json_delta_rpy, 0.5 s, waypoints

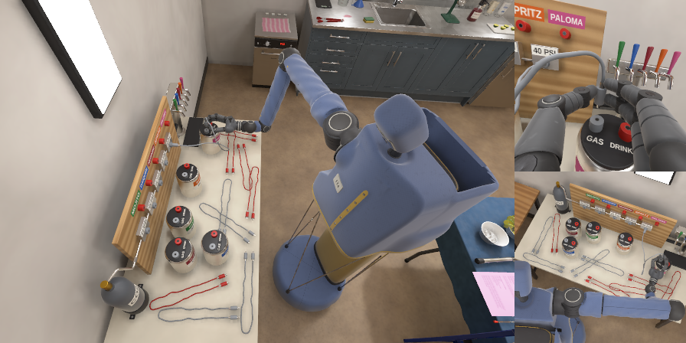R 536 -840 278, 94 -34 2, -34 -93 9, 9, tips 0 -16 176, 15 15 177, -15 17 178. Base. Camera 657 349 1460, -21 -53 -82, -95 29 6

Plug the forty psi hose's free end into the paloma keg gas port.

{"arm": {"position": {"x": -5.9, "y": 0.7, "z": -10.9}, "rotation": {"roll": 0.1, "pitch": -0.2, "yaw": 0.0}, "grip": 0.00, "thumb": {"thumb_x": 0.0, "thumb_y": 25.7, "thumb_z": -12.3}, "index": {"index_x": 0.0, "index_y": -18.5, "index_z": -7.5}, "middle": {"middle_x": 0.0, "middle_y": -22.0, "middle_z": -9.0}}}
